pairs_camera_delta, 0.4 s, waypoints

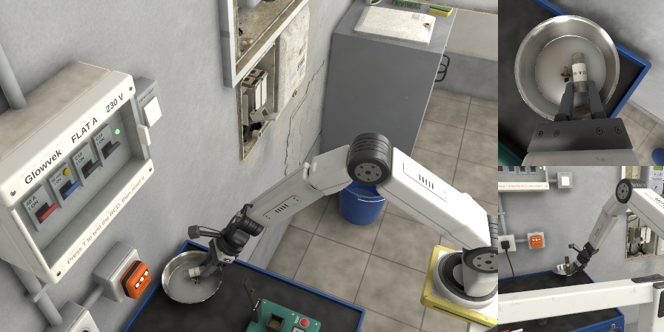R -112 257 1155, -61 67 42, -25 -67 70, 21. Camera 1933, -2 -72 -70

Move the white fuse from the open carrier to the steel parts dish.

position x=+1 y=-4 z=-4 rotation rx=+0.1 ry=+0.2 rz=+0.1 grip=+15
